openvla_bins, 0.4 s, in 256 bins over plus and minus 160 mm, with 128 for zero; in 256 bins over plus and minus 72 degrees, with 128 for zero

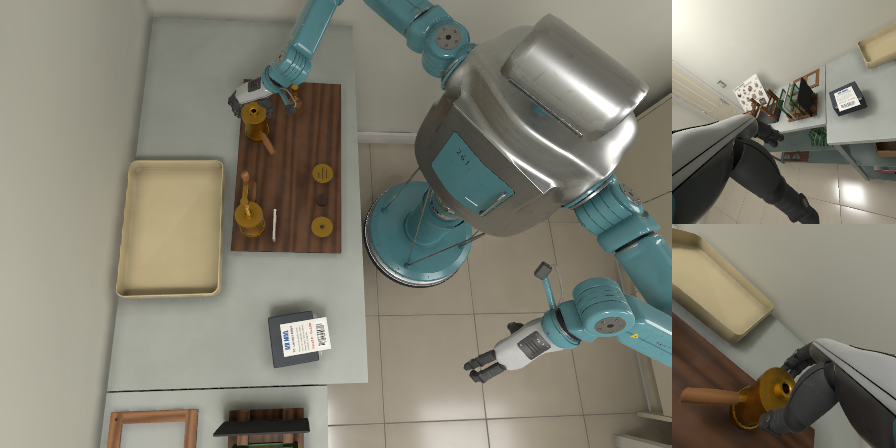R -222 -299 1147, -9 29 95, -100 -5 -8, 61, tips 15 8 125, 21 84 125, 4 84 125. L 295 233 800, -9 29 95, 75 -60 25, 96, tips 15 12 123, 21 -106 124, 4 -106 125. Base. Camera 1142, 9 -29 -95

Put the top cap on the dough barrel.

127 127 128 121 152 208 122 128 128 128 128 128 128 128 128 128 128 128 128 128 128 128 255 128 128 128 128 128 128 128 128 128 128 128 128
